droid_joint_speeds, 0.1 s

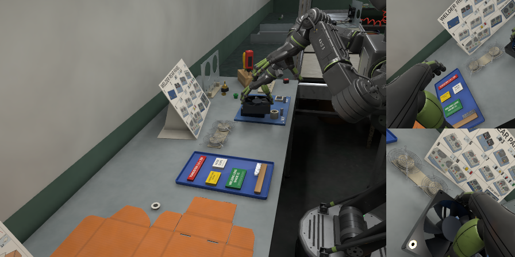R joints 106 18 -111 103 62 -64 88, 507 6 123, 0 0 -100, 99 15 0, 96, tips 15 -20 119, 21 113 120, 4 112 122, -12 112 119, -28 105 101. L joints 102 66 -59 123 86 -102 54, 397 270 330, -1 -1 -100, -100 0 1, 96, tips 15 28 113, 21 -122 114, 4 -122 115, -13 -123 111, -28 -118 91. Torso joints 423. Base. Camera 301 1297 690, 34 -82 -47, -93 -35 -7

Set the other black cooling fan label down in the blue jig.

[0.09, 0.62, -0.14, 0.26, -0.06, 0.16, -0.25, 0.00, 0.000, 0.000, 0.000, 0.000, 0.000, 0.000, 0.000, 0.000, 0.000, 0.000, 0.000, 0.000, 0.000, 0.000, 0.000, -0.01, 0.02, 0.00, 0.01, 0.00, 0.01, -0.01, 0.00, 0.000, 0.000, 0.000, 0.000, 0.000, 0.000, 0.000, 0.000, 0.000, 0.000, 0.000, 0.000, 0.000, 0.000, 0.000, 0.003, 0.000, 0.000, 0.00]
